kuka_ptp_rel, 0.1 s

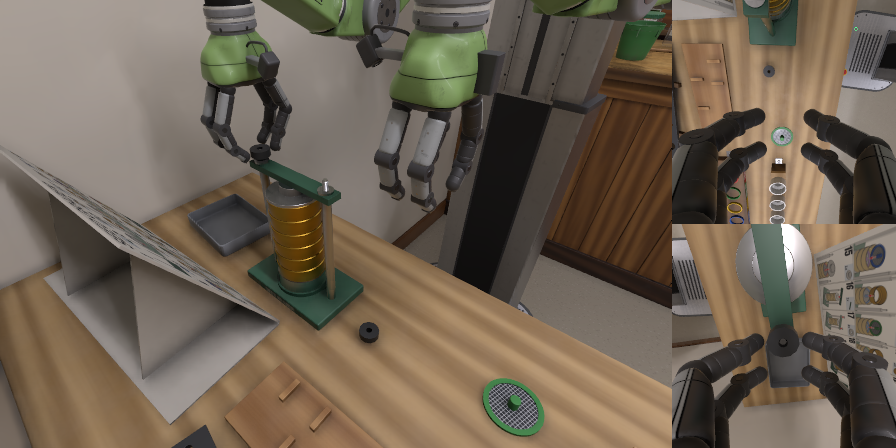R joints -11 29 23 66 105 164 117, 599 -103 241, 0 -1 -100, 100 -1 0, 35, tips 18 -26 147, 18 25 147, -18 25 147, -18 -25 147. L joints -4 -3 82 33 58 -146 68, 542 166 263, 0 0 -100, -99 -11 0, 35, tips 19 25 147, 18 -26 147, -18 -25 146, -18 26 146. Torso joints 835. Camera 830 355 464, -51 -61 -60, -75 66 -3

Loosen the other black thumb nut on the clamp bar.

R: PTP_REL {A1 -0.15, A2 -0.93, A3 1.48, A4 -0.58, A5 0.29, A6 -0.22, A7 6.23}
R: GRIP(19.5)
R: SET_thumb({thumb_x 0.0, thumb_y 5.0, thumb_z 0.0})
R: SET_index({index_x 0.0, index_y -6.0, index_z 0.0})
R: SET_middle({middle_x 0.0, middle_y -6.0, middle_z 0.0})
R: SET_ring({ring_x 0.0, ring_y 6.0, ring_z 0.0})
L: GRIP(35.3)
